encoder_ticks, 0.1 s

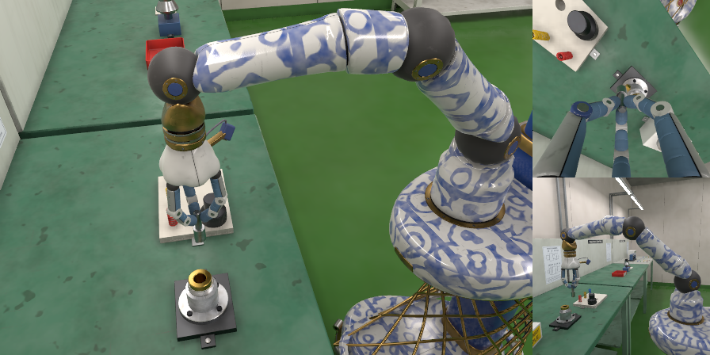R joints -13 41 -34 65 21 80 -108, 613 -56 1020, 0 -1 -100, 0 100 -1, 7, tips 0 -10 146, 10 6 146, -10 6 146. Torso joints 498. Camera 728 509 1559, -30 -71 -63, -92 40 -1
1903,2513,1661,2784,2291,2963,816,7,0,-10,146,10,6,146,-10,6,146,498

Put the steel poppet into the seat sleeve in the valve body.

1862,2546,1652,2747,2314,2973,860,0,0,-2,142,-1,0,140,0,1,140,498
